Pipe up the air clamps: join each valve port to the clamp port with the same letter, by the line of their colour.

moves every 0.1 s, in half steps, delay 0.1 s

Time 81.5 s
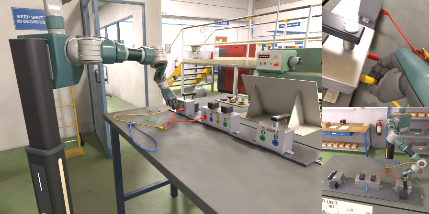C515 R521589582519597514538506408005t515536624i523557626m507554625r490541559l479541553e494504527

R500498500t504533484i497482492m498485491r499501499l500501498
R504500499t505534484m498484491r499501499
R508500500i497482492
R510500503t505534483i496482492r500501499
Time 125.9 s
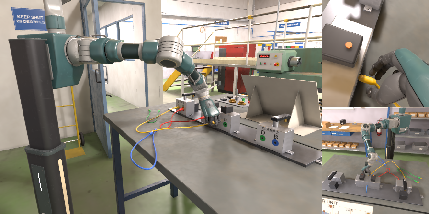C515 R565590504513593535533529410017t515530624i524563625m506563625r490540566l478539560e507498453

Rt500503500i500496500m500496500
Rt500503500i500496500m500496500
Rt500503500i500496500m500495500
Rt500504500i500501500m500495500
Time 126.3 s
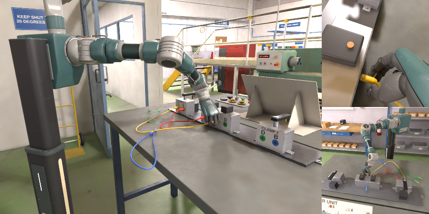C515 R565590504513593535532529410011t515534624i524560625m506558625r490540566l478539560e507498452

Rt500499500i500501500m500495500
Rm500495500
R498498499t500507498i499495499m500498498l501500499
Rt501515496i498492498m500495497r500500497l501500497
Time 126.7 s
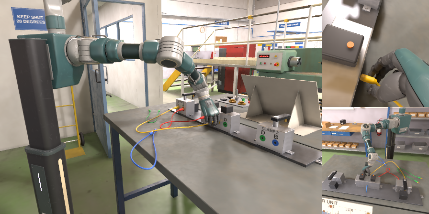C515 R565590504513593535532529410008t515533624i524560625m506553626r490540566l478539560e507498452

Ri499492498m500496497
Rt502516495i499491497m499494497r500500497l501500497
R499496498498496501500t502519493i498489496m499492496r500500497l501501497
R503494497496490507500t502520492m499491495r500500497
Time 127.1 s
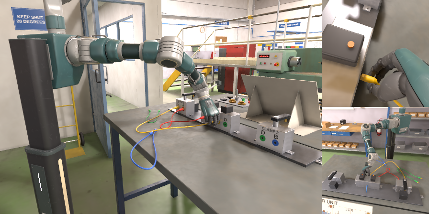C515 R565590504513593535532529410004t515537624i524558626m506553625r490540563l479539557e507498453

R502494499496490507500i498489496r500500497l500500498
Rm500492496r500500497l500500498
R498496499t503522491i498487495m500491495l500500498
Rt504525489i497486494m500489494r500501498l500501498
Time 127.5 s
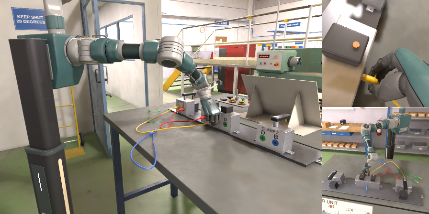C515 R566589504507594533536528411003t514537624i524558625m506552624r490540559l479539554e507498453

Rt504528487i497485494m499488493
R500498500t505531485i497483493m498486493r500501499l500501499
R501498502t505532484i497482493m497486492r500501499l500501499
R505498505
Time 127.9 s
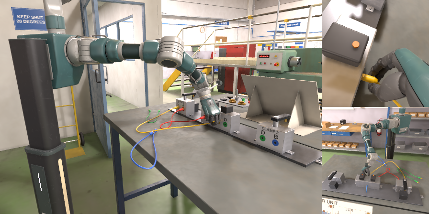C515 R566589504507594533536528411002t515538624i524558625m507552624r490541558l479540552e507498454

R507496506t505532484m499486492r499501499l500501499
R509496507
R512494510
R512494510i495482492r500502499
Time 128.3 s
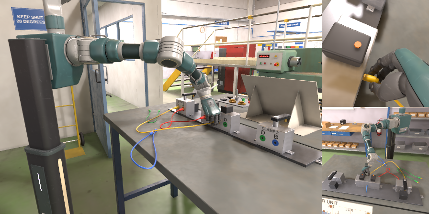C515 R566590504507594533535528411000t512540623i525558626m504550623r490542556l478542551e507498455

R513492512
R515492513
R517494513
R517494513
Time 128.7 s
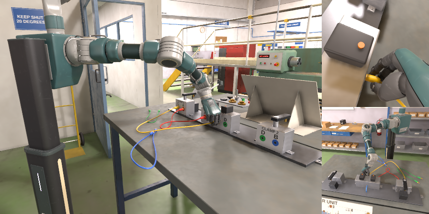C515 R567590505507594532535528411000t511542622i523558626m503550624r490543556l478542551e508498456

hold
hold
hold
R501494502t508527486
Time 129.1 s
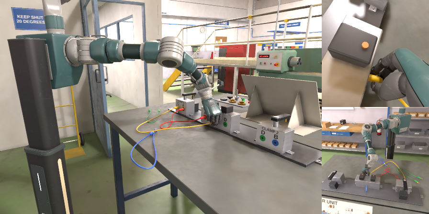C515 R568590505507594532535528411000t510543622i522557625m503550624r490543556l478542551e508499458

R492498498t507516492i499489495m502493495r500498502l500499501
R490498497t505498500i501501499m502506500r500496504l501498505
R492498498t503486502i501508500m501515502r500499506l501497506
R494496498t502484502i500509500m501515502r500499505l501499507
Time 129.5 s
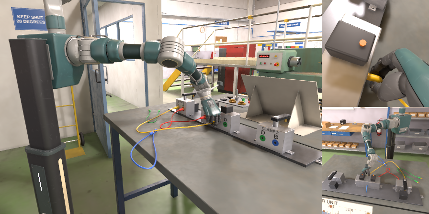C515 R567591505508594533536528411000t514541622i523559625m506553623r490540559l478540554e508498456

R491494495t501486502i500508500
R488492490503500497500t500495501i500503500r500500502
R487488486504502493500r500500502l500500501
R489490488504502493500r500500502
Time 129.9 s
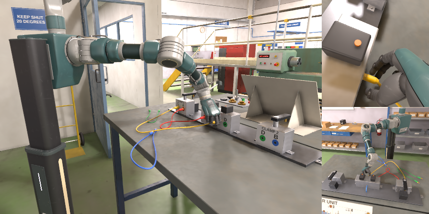C515 R566590504509594534536529411025t515526624i524567625m506566625r490540563l479539559e507498454

Rr500500502
Rr500500502
hold
hold
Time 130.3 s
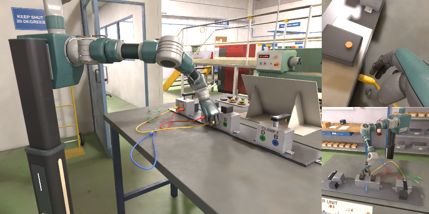C515 R565589503512593535536529411025t515527624i524567625m506566625r490540566l479539559e506498451

hold
R498498499501504498500t500504500i500497500m500496500
R498498499502506499500t500505500m500495500
R498498499502504499500t500505500i500497500m500495500
Rt500505500i500497500m500495500
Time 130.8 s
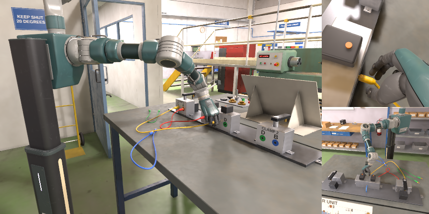C515 R565589503513593536534530411018t515531625i524564625m506562625r490540566l479539559e506498451

Rt500505500i500497500m500495500
Rt500505500i500496500m500495500
Rt500499500m500495500
R498498499i500496500m500495500
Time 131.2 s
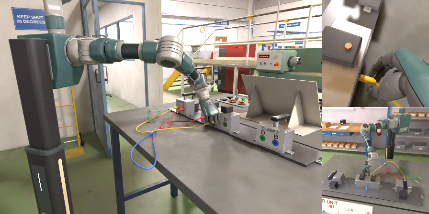C515 R565589503513592536534530411010t515534625i524561625m507557625r490540566l479539559e506498451

Rt500508498i500499500m500498499
Rt502521493i499495498m499495496r500500498l500500498
Rt503530488i498489496m499489493r500500497l501500497
Rt504531486i498487495m499486492r500500497
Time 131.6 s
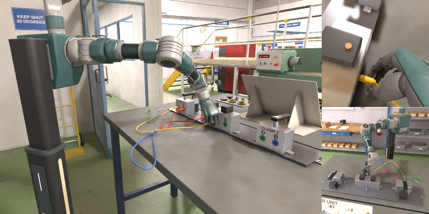C515 R565589503513592536534530411007t515535625i524559625m506555625r490540566l479539559e506498451

R501494496496496505500r500500497l501501497
R503492497493494509500r500500497
R502494499496496507500m496486493r500500497l500500498
Rr500500497l500500498
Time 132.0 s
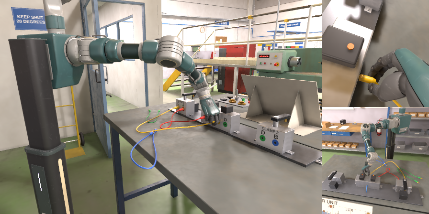C515 R565589503509594534535529411005t514537624i524558625m509555625r490540562l479540555e506498452

hold
Ri497487495r500501497l500501498
Rt507534483i497485494m502485492l500501498
R498500499t508539479i497482492m502483490
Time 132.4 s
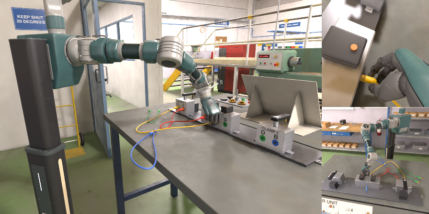C515 R566588503508594534535529411004t513537624i524559625m503554624r490540558l479540553e507498452

R498502501t508539478m502482490r499501499l500501499
R499500502t508539478
R503500505t508539478i495482492m500482489r500501499
R506498508500498500500m499481489r500502499
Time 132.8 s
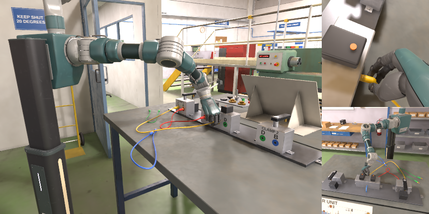C515 R566589503508594533535529411003t513538624i526558625m505554625r490542557l478542551e507498453

R507496510t508540478m499481489
R509496511
R513496514
R515496515
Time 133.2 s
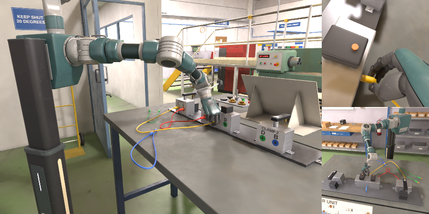C515 R566589503507594533535528411003t513538624i525558625m506554625r490543556l478542551e507498454

R516494517
R518496518
R520494518
R518494518
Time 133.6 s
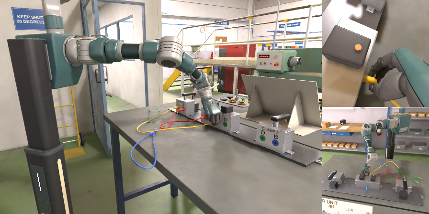C515 R567589504507594532535528411003t512538624i525558625m506555625r490543556l478542551e507498456

hold
hold
R507494510
R499496504
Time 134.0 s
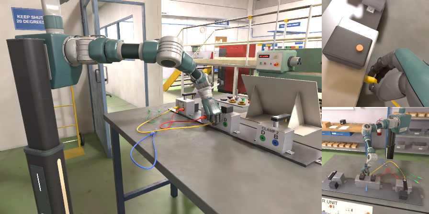C515 R567589504506594532535528411003t512538624i525558625m506555625r490543556l478542551e508498456

R492496500
R488498497
R488498497
hold
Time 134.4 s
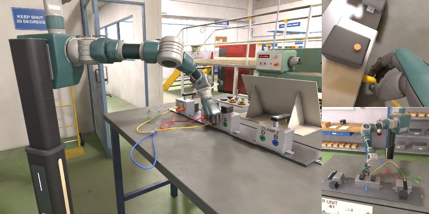C515 R566589504508594533535529411003t513539624i525558625m507555625r490543556l478542551e507498453

Ri495481492
hold
Rt508539478
R493498496t506529486i497487495m498487493r500499502l500499501
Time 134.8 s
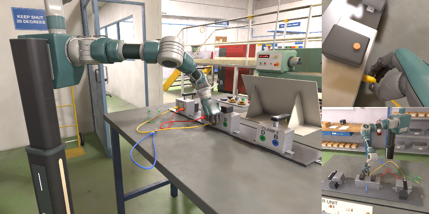C515 R566589504508594534536529411003t513539624i524559625m507555625r490543556l478542551e507498453

Rt503506497i499498499m499501498r500499504l501498505
R493496496t503490500i500507500m500511500r500497507
R490492493t503488500i501508500m501513500r500498507l501499506
R481466486t501487501i501507500m501511501r500499505
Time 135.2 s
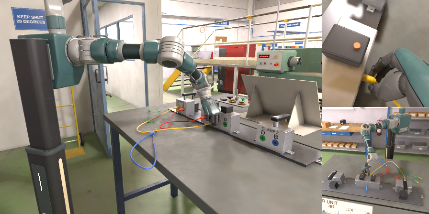C515 R566589504508594533536529411008t514537623i523561625m505558624r490541560l479540555e507498453

R466444482501500496500t500494501i500503501m501504501r500500502l500499502
R439440489502498492500t500499500r500500502l500500501
R418452504501494488500i500499500m500499500r500500501l500500501
R416472541501486488500t500501500
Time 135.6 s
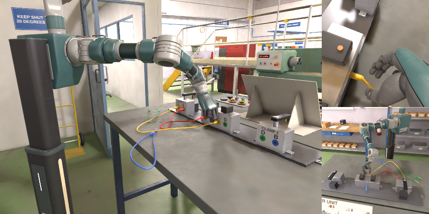C515 R559580501510594534537528411027t515526624i524568626m507568626r490540565l479539559e503497443

R422490576499478489500
R430502599496474493500
R433506604495474495500
R434506602495474495500
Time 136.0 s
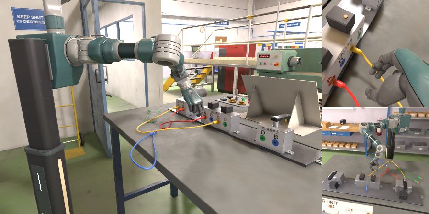C515 R544577514513593535550524417026t515526624i524567625m506567625r490540566l479539559e504497445

R433504597496474493500
R433502597498472493500
R433502597498472493500e515504585
R433504597498474493500e511502594
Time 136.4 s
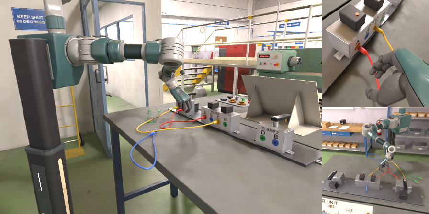C515 R531578535510593534566519428026t515527624i524567625m506567625r490540566l479539559e509499462

R432502599500474492500e505504593
R433504597500472492500e499510591
R433504595500472492500e494506596
R433502597500474492500e488510594
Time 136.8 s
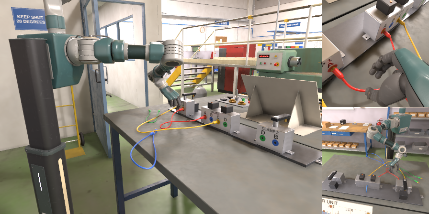C515 R518579556509593535580514442026t515527624i524567625m506567625r490540566l479539559e510500481

R433502597500474492500e481512595
R433504595500472492500e476512593
R433504595500472492500e473506586
R433502595502472492500
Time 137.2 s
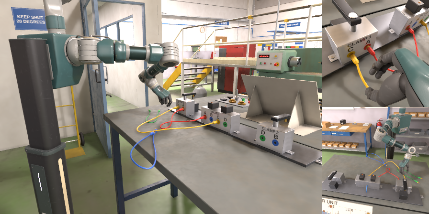C515 R505580577508593536590509458026t515527624i524567625m506567625r490540566l479539559e506501501

R433502597502472492500
R433504595502472492500
R436502592504474493500
R444502580504478493500
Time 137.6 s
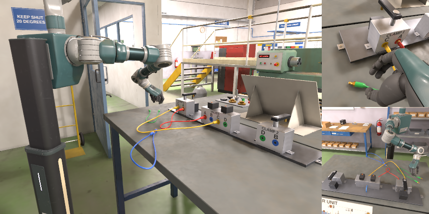C515 R492581598505592538597504477026t515527624i524567625m506567625r490540566l479539559e499503519

R455500564504482495500
R473500536
R490498512501496498500
R499498498
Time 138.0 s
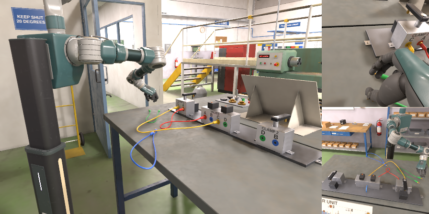C515 R483582612504592540599500490026t515527624i524567625m506567625r490540566l479539559e492505529

hold
hold
hold
B497497500
B489487501
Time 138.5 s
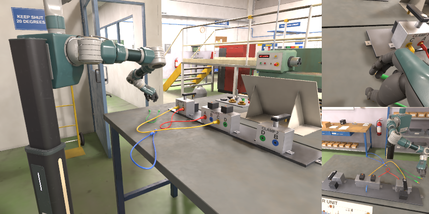C515 R483582611504592540600500490026t515527624i524567625m506567625r490540566l479539559e492505529

B478475501
R502496492502500501500 B470464501
B467461500
B471466500
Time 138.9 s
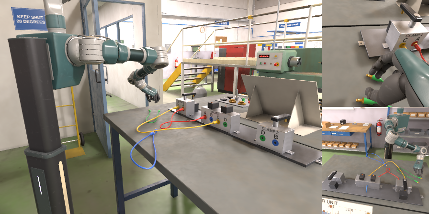C515 R488582602504592540600500490026t515527624i524567625m506567625r490540566l479539559e497505519

B480477501
hold
hold
hold
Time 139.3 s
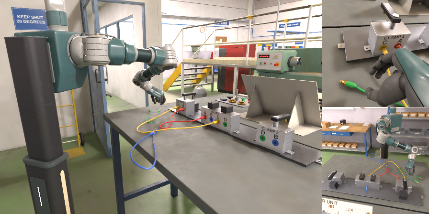C515 R496581589503591541600500491026t515527624i524567625m506567625r490540566l479539559e504505508

hold
hold
hold
hold
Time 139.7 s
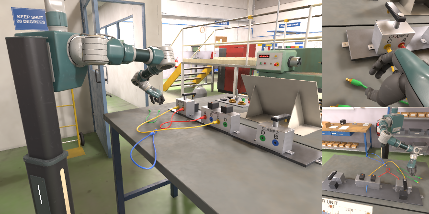C515 R494582591504592540600500491026t515527624i524567625m506567625r490540566l479539559e503505508

hold
hold
hold
R498500499498500499500
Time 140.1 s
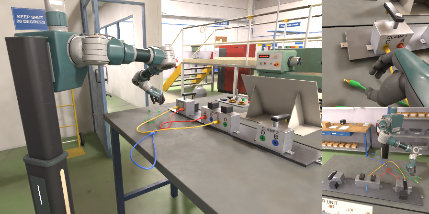C515 R494582591504592540600500491026t515527624i524567625m506567625r490540566l479539559e503505508

R499510510489500501500
R502520521479500502500
R502528530472500503500
R501530532468498501500
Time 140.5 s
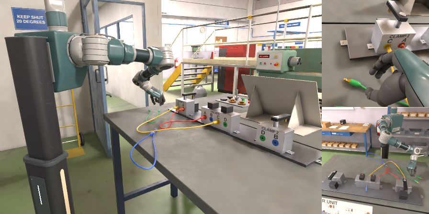C515 R495584593503594533600500491026t515527624i524567625m506567625r490540566l479539559e501506511

R501530532468498501500
R504530530470500502500
R503538528475500501500
R502544523479500500500t500502500i500497500m500497500
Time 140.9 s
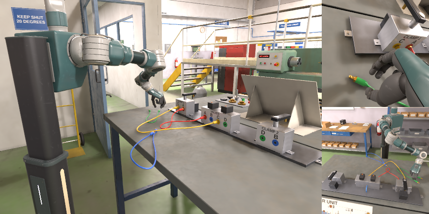C515 R496590599501599512600500491026t515527624i524567625m506567625r490540566l479539559e489510521

R500542515485500500500t500505500i500495500m500495500
R500534506i500495500m500495500
R500520500t500504500i500495500m500494500
Rt500504500i500496500m500496500
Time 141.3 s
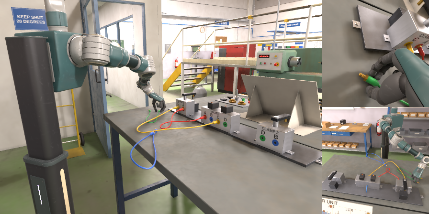C515 R497598602500600501600500491016t515531624i524561625m506561625r490540566l479539559e477517528

R496510499t500504500i500495500m500496500
Rt499500500i500495500m500496500
Rt500502499i500499500m500501500
Rt501512496i499497498m500496498r500500499l500500499
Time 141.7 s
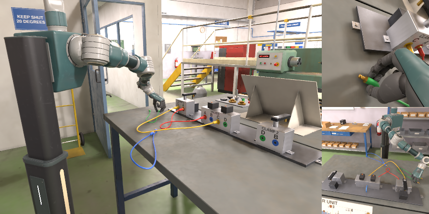C515 R497598602501600501600500491011t515532625i524557626m506558625r490540566l479539559e477517528

R492508498t503523492i498493497m499493496r500500497l500500497
Rt503528489i498488495m499489494l501500497
Rt503525490m499488494r500500497
Ri498487495r500500497l501501498
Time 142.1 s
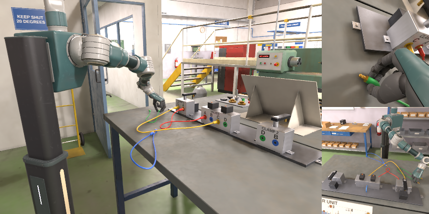C515 R497598603501600501600499491008t515535624i523558625m506558625r490540564l479539557e477517528

R494502498l501501498
R491478502r500500497l500500498
R490446507506500502500l500500498
R488418526516504502500r500501497l500500498
